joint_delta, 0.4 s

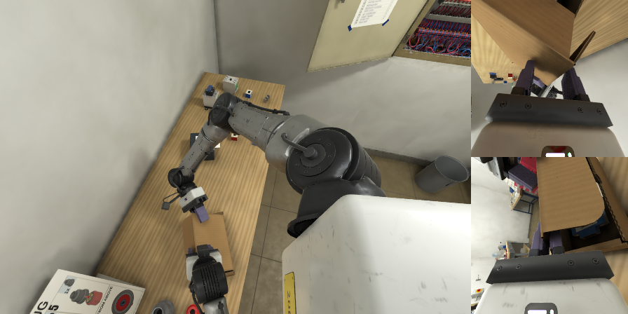R joints 45 52 -100 74 -33 79 -86, 306 -288 131, -56 78 -29, 63 17 -76, 7. L joints 8 0 -67 102 0 -71 -8, 288 -170 159, 33 -46 -82, 93 28 22, 49. Torso joints 620. Base. Head -85 57. Camera 167 -69 896, 5 -54 -84, -100 -9 0

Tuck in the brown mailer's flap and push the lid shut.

R499501502502500506487493 L496499515488553502496489 B500500500
